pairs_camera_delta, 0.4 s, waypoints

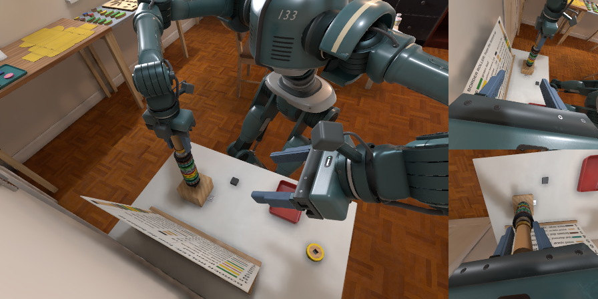R -122 -11 592, 8 61 79, 94 21 -26, 40. L 77 45 363, -65 12 75, 47 -72 52, 74. Base. Camera 728, -8 -61 -79

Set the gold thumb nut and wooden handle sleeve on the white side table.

R: position x=+0 y=+0 z=+0 rotation rx=+0.0 ry=-0.1 rz=+0.0 grip=-19 | L: position x=+0 y=+0 z=+0 rotation rx=+0.1 ry=+0.5 rz=+0.5 | base forward=+0 left=+0 turn_left=+0.0
